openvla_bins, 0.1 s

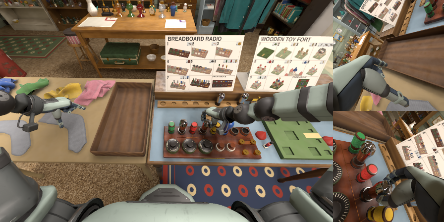R 196 55 607, -4 61 79, -49 -70 52, 32, tips 12 17 104, 21 62 106, 5 61 105, -8 36 47. L -374 22 504, 0 59 81, -52 69 -51, 61, tips 12 11 103, 13 -89 104, 5 -36 62, -9 -34 55. Base. Camera 1396, 1 -59 -80

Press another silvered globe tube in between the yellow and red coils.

128 128 128 128 128 128 55 128 128 128 128 128 128 128 128 128 128 128 128 128 128 128 128 128 128 194 128 128 128 128 128 128 128 128 128 128 128 128 128 128 128
